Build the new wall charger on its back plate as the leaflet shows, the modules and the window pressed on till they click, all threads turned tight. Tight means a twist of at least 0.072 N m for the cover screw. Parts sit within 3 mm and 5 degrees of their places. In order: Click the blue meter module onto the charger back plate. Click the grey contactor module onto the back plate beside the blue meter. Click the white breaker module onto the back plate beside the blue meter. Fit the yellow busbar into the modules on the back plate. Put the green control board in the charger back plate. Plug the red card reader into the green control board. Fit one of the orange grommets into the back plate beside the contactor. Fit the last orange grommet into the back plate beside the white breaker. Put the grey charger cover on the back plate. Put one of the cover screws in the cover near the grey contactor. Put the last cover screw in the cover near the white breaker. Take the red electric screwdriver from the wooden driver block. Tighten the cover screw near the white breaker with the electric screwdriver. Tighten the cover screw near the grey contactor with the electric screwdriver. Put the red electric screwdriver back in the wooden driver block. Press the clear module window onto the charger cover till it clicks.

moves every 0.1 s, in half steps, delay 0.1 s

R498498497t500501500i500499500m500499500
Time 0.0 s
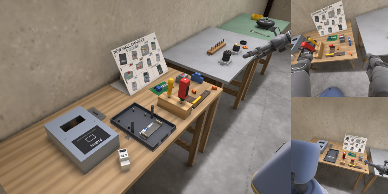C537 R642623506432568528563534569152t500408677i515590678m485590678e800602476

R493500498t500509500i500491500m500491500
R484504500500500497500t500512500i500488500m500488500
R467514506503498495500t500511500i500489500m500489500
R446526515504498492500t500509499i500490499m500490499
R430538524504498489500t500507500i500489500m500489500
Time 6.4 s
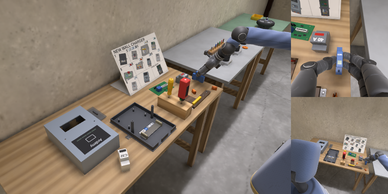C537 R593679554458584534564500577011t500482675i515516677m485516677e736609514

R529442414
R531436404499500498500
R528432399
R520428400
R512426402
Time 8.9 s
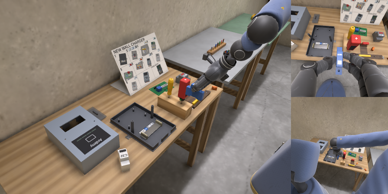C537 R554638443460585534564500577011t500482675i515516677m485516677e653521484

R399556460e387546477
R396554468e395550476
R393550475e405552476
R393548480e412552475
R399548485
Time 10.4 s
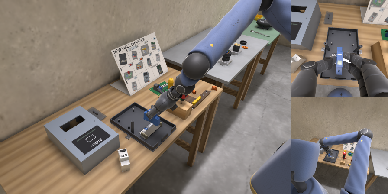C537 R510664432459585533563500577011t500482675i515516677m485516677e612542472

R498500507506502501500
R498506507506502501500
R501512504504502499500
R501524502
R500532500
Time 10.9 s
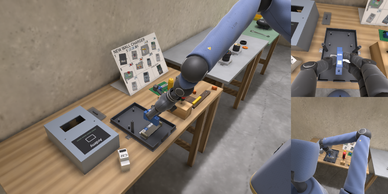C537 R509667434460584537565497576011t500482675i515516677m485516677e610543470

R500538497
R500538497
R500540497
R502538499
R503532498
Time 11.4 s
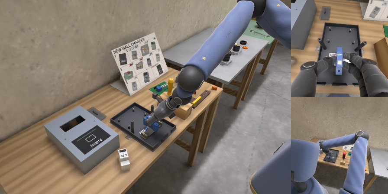C537 R509678434460584537565497576011t500482675i515516677m485516677e606550470

R502524499
R502520499
R500520497
R500520497
R502522499e493514501
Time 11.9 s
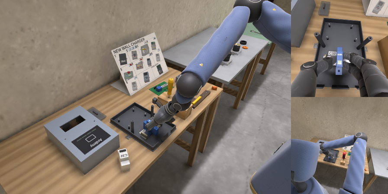C537 R509683434460584537565497576011t500482675i515516677m485516677e604553471

R500526500
R502528499
R502528499
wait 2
R502522499
R502516499
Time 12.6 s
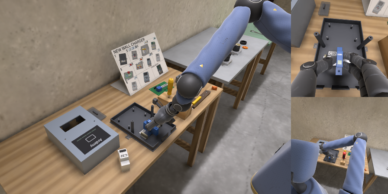C537 R509683434459583537565498576011t500483675i515516677m485516676e604553470

R502508499
R502500499
R502494499
R500490497
hold
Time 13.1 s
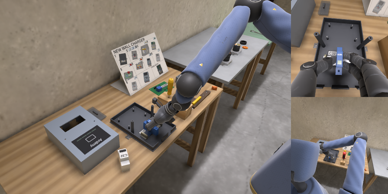C537 R509683434460584537565497576011t500482675i515516677m485516677e604553470

hold
Rt500516493i500487495m500487495
Rt500500499i500499500m500499500
Rt500498500i500501500m500501500
Rt500498500i500502500m500502500
Rt500497500i500503499m500503499
R502498499t500494500i500507499m500506499
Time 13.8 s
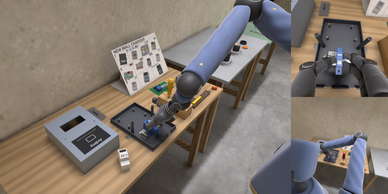C537 R509682434460584537565497576016t500479675i515518678m485518678e604552470

Rt500494501i500507500m500507500
hold
Rm500503501
hold
R500496497
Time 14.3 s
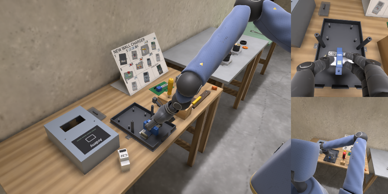C537 R509682434460584537565497576030t500473676i515526678m485526678e604552470

R500490497
R503476498
R503460498
R505444496
R507432492
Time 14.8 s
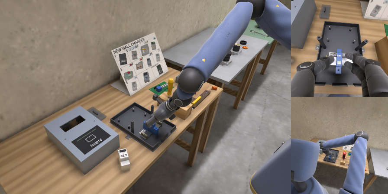C537 R510674434460584537565497576030t500473676i515526678m485526678e607547470

R508436491
R505450493
R502470496
R500486497
hold
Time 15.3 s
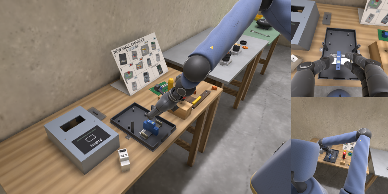C537 R511664433460584537565497576030t500473676i515526678m485526678e611541469

hold
hold
hold
R502498499
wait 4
R502492499e501492502
R502482499e501482502
R500472497e501476502
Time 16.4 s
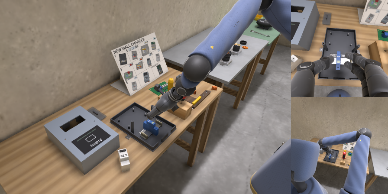C537 R511663433460584537565497576030t500473676i515526678m485526678e611538469

R500466497e500472503
R500458497e501464504
R500450497e501458504
R500446497e504456505
R502440499e505452503
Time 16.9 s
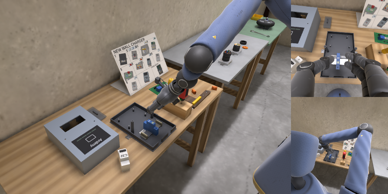C537 R511653433460584537565497576030t500473676i515526678m485526678e611528469

R502448499e502454503
R500452497e501458502
R500458497e500462503
R500456497e501462504
R502454499e501460504
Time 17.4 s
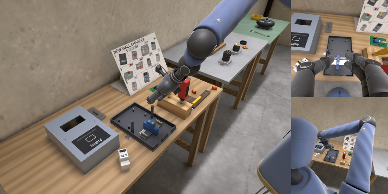C537 R511640433460584537565497576030t500473676i515526678m485526678e611516469

R502452499e502458503
R502454499e501460504
R500454497e501460504
R500456497e501460504
R500454497e502460503
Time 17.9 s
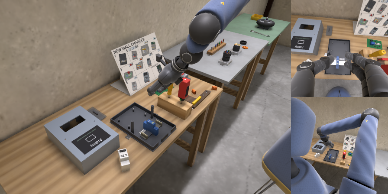C537 R511628433460584537565497576030t500473676i515526678m485526678e611504469

R500458497e501464504
R500456497e501462504
R502458499e501462504
R502454499e502460503
R500458497e501464504
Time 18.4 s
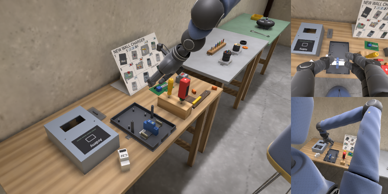C537 R511617433460584537565497576030t500473676i515526678m485526678e611493469

R500454497e501462504
R500456497e501460504
R502454499e501460504
R500454497e501460504
R500456497e501462504
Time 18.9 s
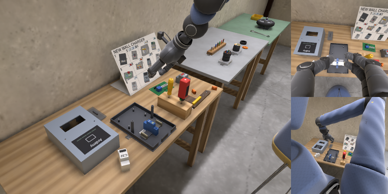C537 R511606433460584537565497576030t500473676i515526678m485526678e611482469

R500456497e501462504
R502456499e501460504
R502452499e502458503
R500454497e502460503
R502458496e501464504
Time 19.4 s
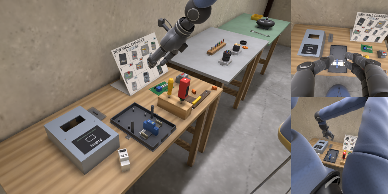C537 R511594433460584537565497576030t500473676i515526678m485526678e611470469

R502466496e497468505
R500474497e497474505
R500482497e499486506
Re502498506
hold
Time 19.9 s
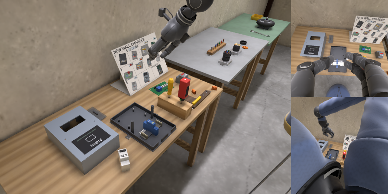C537 R511588433460584537565497576030t500473676i515526678m485526678e610464469

hold
B500501501
R500496497 B500506503
B501514507
B501522511
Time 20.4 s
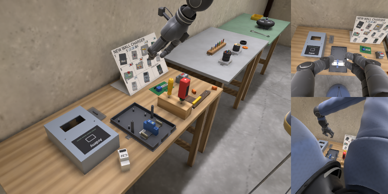C537 R509587431459584536564498577030t500473676i515526678m485526678e607464468

B502529516
B502536520
B502543523
B502549526
B502555529
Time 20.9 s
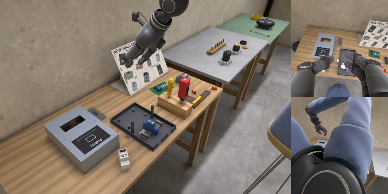C537 R483588412457584533558498581030t500473676i515526678m485526678e579464456

B502559531
B502563534
B502565535
B502567536
B502568536
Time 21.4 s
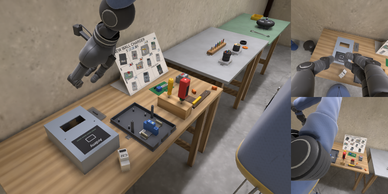C537 R449588381454584529549497587030t500473676i515526678m485526678e544464438

B502569537
B503568537
B503565535
B502562533
B502558531
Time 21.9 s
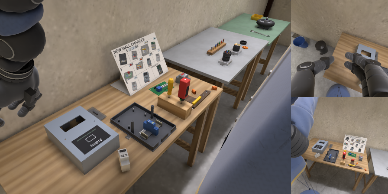C537 R410588335450584522536497593030t500473676i515526678m485526678e493464402

B502554529
B502548526
B501542523
B501536519
B501528515
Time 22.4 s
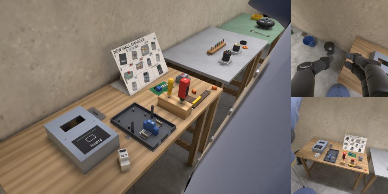C537 R390588303448584517528497596030t500473676i515526678m485526678e466464377

B502520511
B501513507
hold
hold
hold
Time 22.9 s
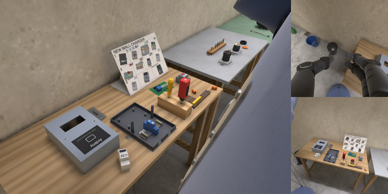C537 R385588295448584516526497597030t500473676i515526678m485526678e460464371

hold
hold
hold
hold
R501498502500502500500
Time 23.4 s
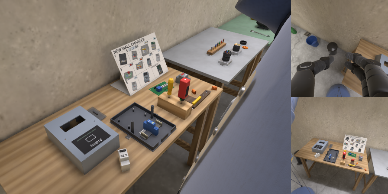C537 R385588295448584516526497597030t500473676i515526678m485526678e460464371

R502498506497504500500
R500496510497506500500
R498496514496508501500
R496498518494510499500
R496500524493512498500
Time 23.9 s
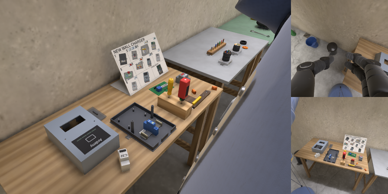C537 R385588298449584516531501595030t500473676i515526678m485526678e460465374

R495498529492514499500
R495498532490516497500
R494500538489518499500e511510537
R495500542489522499500
R494500548488524497500
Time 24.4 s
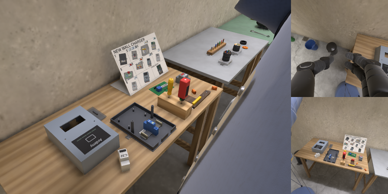C537 R383588307453587516544508589030t500473676i515526678m485526678e462467381

R494504551485526497500
R493504556485528497500e519520554
R497506561485530497500e521518552
R497506564483532498500e523520555
R498508568482534496500e525526561
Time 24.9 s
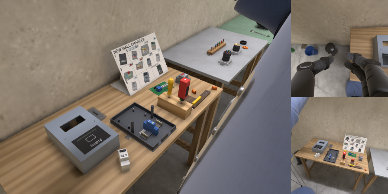C537 R381590324460590515567519572030t500473676i515526678m485526678e468471396

R501512573481536495500e528530565
R502514577481536495500e529530563
R505516580481538495500e532532564
R507516583481542495500e535534564
R511520585481542495500e538536564
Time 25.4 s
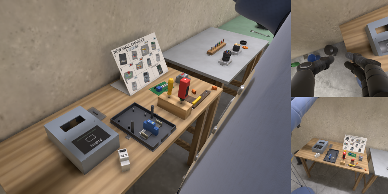C537 R382594345468594510588525540030t500473676i515526678m485526678e477478413

R514524589479544493500e541538565
R516526592479546493500e544540565
R522530592480546490500e545544564
R526530594480548490500e549542563
R529534595480548490500e555542564
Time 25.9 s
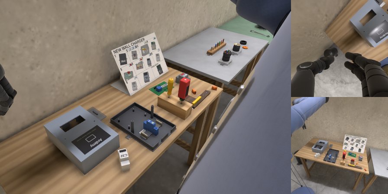C537 R387602370478598503597522496030t500473676i515526678m485526678e489488429

R534536598480550490500e558548564
R540538599480550490500e561548561
R545540597480552490500e563546557
R550542598481552489500e566546555
R554544595480552488500e566550552
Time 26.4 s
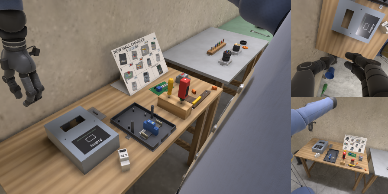C537 R398613396486599493586509450030t500473676i515526678m485526678e506499445

R560546595480552488500e570550550
R563546593482552486500e573550547
R569548594482552486500e575546543
R573550590482554486500e577542539
R576546590483554485500e577544536
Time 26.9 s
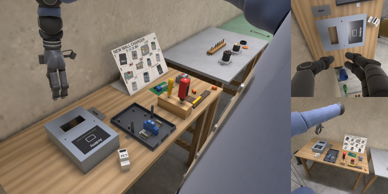C537 R415626421491598480552487416030t500473676i515526678m485526678e526510457

R577538592484554487500e579540532
R574524600487554487500e578528528
R571510610491556489500e580514524
R568500612493558491500e580510521
R571498612495558491500e580508518
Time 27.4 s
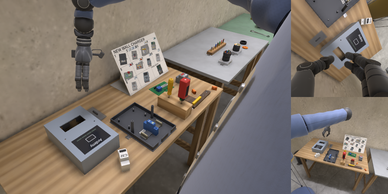C537 R434632449489596473503474404030t500473676i515526678m485526678e549516465

R576500606495556491500e578510515
R580502608495558491500e578512512
R587506620496562488500e571514510
R598516634499568486500e566518506
R611522644500574484500e571518506
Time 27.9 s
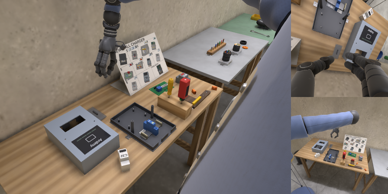C537 R453634477484596475455471415030t500473676i515526678m485526678e566518468

R624526644502574483500e567518504
R629522635503572485500e564518500
R633520624505572483500e561516500
R636518612503568485500e557518498
R635516600504564486500e552518495
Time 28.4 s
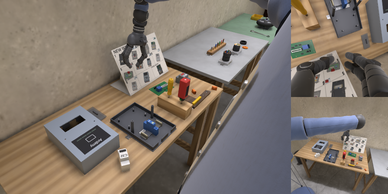C537 R490641516486598487407482468030t500473676i515526678m485526678e589522468

R635514590504560486500e548516496
R634512580504558486500e545514495
R628512569504554489500e543516494
R624510560504550489500e538514496
R618506552503548490500
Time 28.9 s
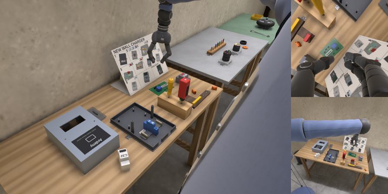C537 R525646538491599495402492518030t500473676i515526678m485526678e604525466

R611504545503544490500
R604504538504540492500
R592502529504534492500
R584502523502530493500e512504496
R573500519502526493500
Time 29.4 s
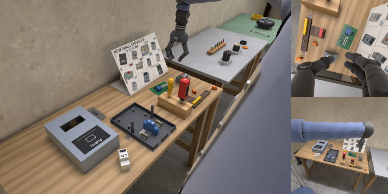C537 R551648548497600498414498551030t500473676i515526678m485526678e614527464

R564498516503524495500
R550498509502518496500
R538498506500514497500
R525496503500510497500
R516496500502506499500
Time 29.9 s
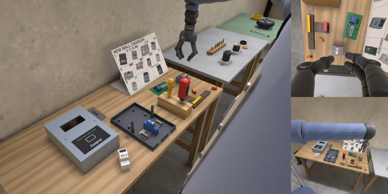C537 R564648552500600499423500564030t500473676i515526678m485526678e618527462

hold
hold
hold
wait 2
R498496494
hold
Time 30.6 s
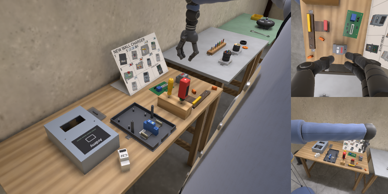C537 R565648552500600500424500565030t500473676i515526678m485526678e619527462

hold
R501494494
hold
Rt500495500i500504500m500504500
R500502497t500487500i500512500m500512500
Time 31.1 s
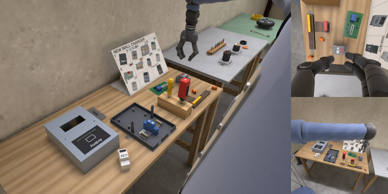C537 R565648552500600500424500565032t500472676i515526678m485526678e619527462

R500512497t500484500i500516500m500516500
R500528497
R499542496
R501558494
R502566496
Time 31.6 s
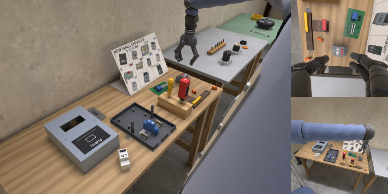C537 R564658552500600500424500565063t500457676i515542678m485542678e616531463

R502564496e462530510
R499552496
R499532496
R502520496
R502506496
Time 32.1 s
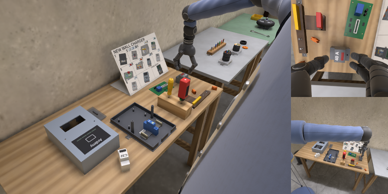C537 R565671552500600500424500565063t500457676i515542678m485542678e612536464

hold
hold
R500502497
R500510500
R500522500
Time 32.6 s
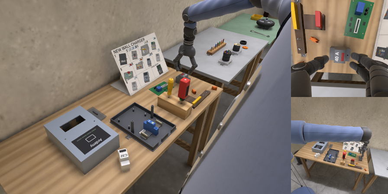C537 R565673552500600500424500565063t500457676i515542678m485542678e611537464

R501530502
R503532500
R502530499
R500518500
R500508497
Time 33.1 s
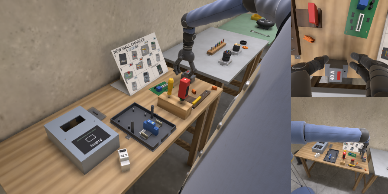C537 R565681553500600500424500564063t500457676i515542678m485542678e607541464

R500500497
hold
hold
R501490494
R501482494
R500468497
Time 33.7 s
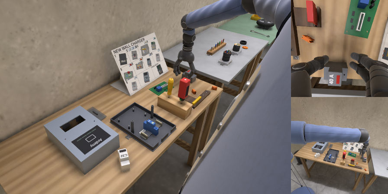C537 R565681553500600500424500565063t500457676i515542678m485542678e607542464

R500458497
R506454501
R512456506
R525470516
R534482527e465506507
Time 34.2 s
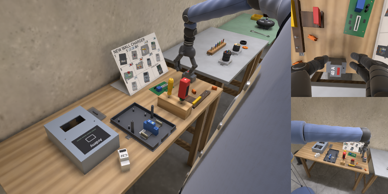C537 R566671555500600500424500565063t500457676i515542678m485542678e611537464

R542492533500502500500
R540496535
R535508526
R524516517
R515528506
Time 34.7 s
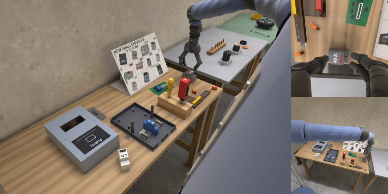C537 R576672563499600500424500565063t500457676i515542678m485542678e604540465

R504534499
R501532494
R501524494
R501514494
R501504494
